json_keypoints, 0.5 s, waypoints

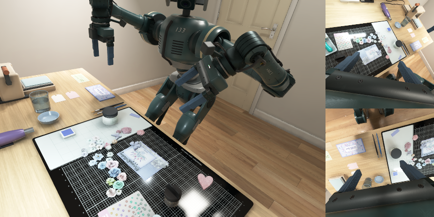R 480 -15 1009, 0 0 -100, 0 100 0, 110. L 451 401 1019, 45 -53 -72, -61 -77 19, 110. Camera 847 721 1269, -61 -60 -52, -74 67 10
{"right": {"points": [480.0, -15.5, 1129.1, 479.9, -80.4, 1009.0, 480.1, 49.6, 1009.1]}, "left": {"points": [397.6, 464.8, 1105.8, 411.7, 351.0, 1031.8, 490.4, 451.4, 1006.7]}}

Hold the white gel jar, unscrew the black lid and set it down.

{"right": {"points": [480.2, -15.5, 1129.2, 480.0, -80.4, 1009.1, 480.3, 49.6, 1009.2]}, "left": {"points": [459.7, 368.7, 1053.7, 428.8, 265.1, 970.4, 548.1, 316.2, 964.0]}}
